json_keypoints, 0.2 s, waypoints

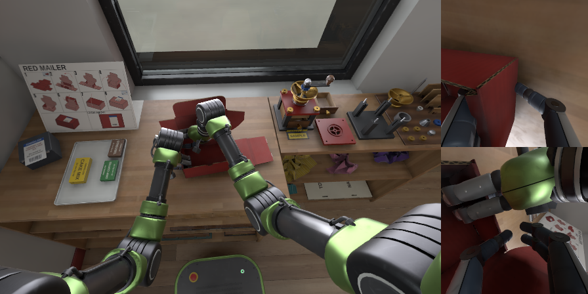R 586 113 106, 9 79 -60, 7 60 80, 12, tips 0 -12 144, 12 17 147, -12 17 147. L 529 104 17, 12 -34 -93, -3 94 -35, 5, tips 0 8 143, 12 -15 144, -12 -14 145. Base. Camera 101 -6 819, 54 -6 -84, -10 -99 0
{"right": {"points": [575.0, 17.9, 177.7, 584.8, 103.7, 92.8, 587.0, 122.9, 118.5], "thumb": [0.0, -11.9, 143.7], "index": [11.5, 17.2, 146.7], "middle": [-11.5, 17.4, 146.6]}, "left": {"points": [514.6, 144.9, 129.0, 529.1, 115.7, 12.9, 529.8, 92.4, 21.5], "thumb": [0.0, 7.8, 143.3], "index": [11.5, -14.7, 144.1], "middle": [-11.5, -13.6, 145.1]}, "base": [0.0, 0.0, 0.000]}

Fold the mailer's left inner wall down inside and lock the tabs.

{"right": {"points": [575.9, 15.5, 173.8, 584.5, 92.8, 77.6, 588.7, 128.5, 125.2], "thumb": [0.0, -39.9, 148.7], "index": [11.5, 18.4, 145.9], "middle": [-11.5, 17.3, 146.7]}, "left": {"points": [514.7, 146.4, 129.5, 529.2, 113.3, 14.7, 529.8, 94.6, 21.9], "thumb": [0.0, -12.7, 132.0], "index": [11.5, -1.7, 138.7], "middle": [-11.5, 3.5, 138.1]}, "base": [-0.1, -0.4, 0.000]}
